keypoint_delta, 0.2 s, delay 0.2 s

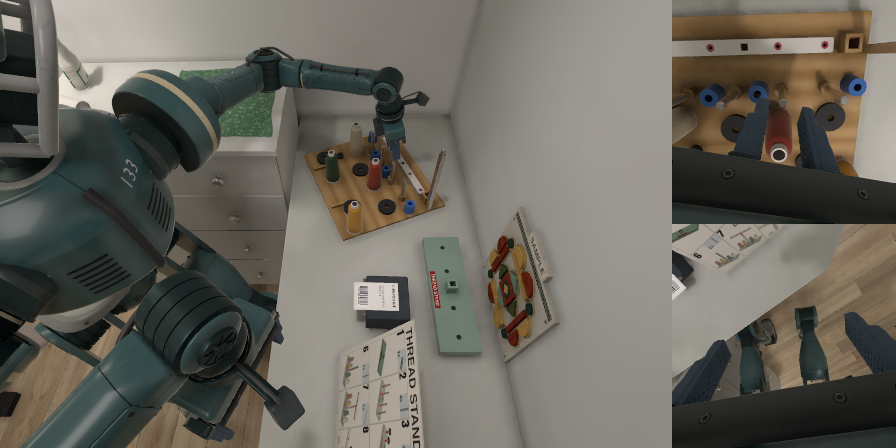R -123 484 104, 0 100 0, -41 0 -91, 110. L 134 719 740, 17 98 2, 10 0 -99, 29. Base. Camera 858, -3 82 57, 100 4 0

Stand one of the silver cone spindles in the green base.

R500500500 L499545499500500501499500501 B500500500
